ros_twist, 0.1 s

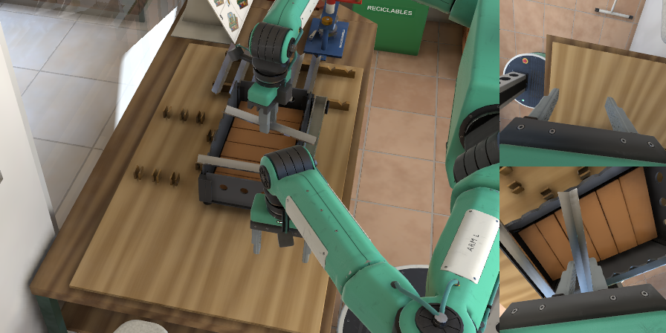R 519 57 158, 0 -1 -100, -19 -98 1, 23. L 402 374 142, -1 0 -100, 100 8 -1, 80. Base. Camera 252 1129 1121, 19 -68 -71, -96 -29 2

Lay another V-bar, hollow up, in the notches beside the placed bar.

right_twist: {linear: {x: 0.030, y: 0.164, z: 0.002}, angular: {x: 0.00, y: -0.07, z: 0.60}}
right_gripper: {position: 0.000}
left_twist: {linear: {x: 0.000, y: 0.000, z: 0.000}, angular: {x: 0.00, y: 0.00, z: 0.00}}
left_gripper: {position: 0.080}
cmd_vel: {linear: {x: 0.000, y: 0.000}, angular: {z: 0.00}}
